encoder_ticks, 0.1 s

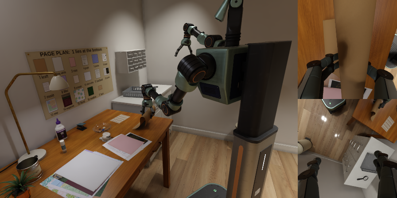R joints 103 6 16 7 -113 -65, 692 -273 518, 10 13 -99, 46 88 16, 126, tips 0 -75 146, 12 74 147, -12 74 147. L joints 33 -6 71 -7 -102 34, 595 196 85, 4 3 -100, -84 -54 -5, 35, tips 0 31 145, 12 -22 146, -12 -21 146. Torso joints 715. Base. Camera -435 744 640, 83 -46 -33, -50 -86 -6
3219,2115,2231,2129,757,1307,126,0,-75,146,12,74,147,-12,74,147,2423,1978,2856,1967,893,2437,35,0,31,145,12,-22,146,-12,-21,146,715,0,0,2048

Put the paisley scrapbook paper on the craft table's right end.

3219,2115,2232,2129,756,1308,126,0,-75,146,12,74,147,-12,74,147,2393,1971,2846,1973,913,2443,35,0,30,145,12,-23,146,-12,-21,146,715,0,0,2048
